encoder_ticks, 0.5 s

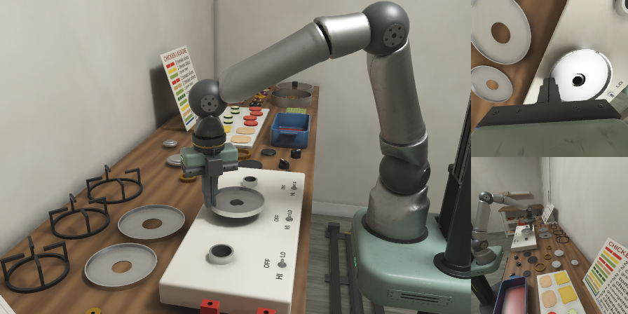R joints -53 21 -31 99 12 63 78, 476 234 99, 0 0 -100, -86 -50 0, 1. Torso joints 420. Base. Camera 277 986 518, 17 -91 -38, -98 -19 1
1447,2290,1697,3173,2183,2767,2937,1,420,0,0,2048

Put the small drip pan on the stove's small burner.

1442,2291,1699,3182,2184,2758,2943,0,420,0,0,2048
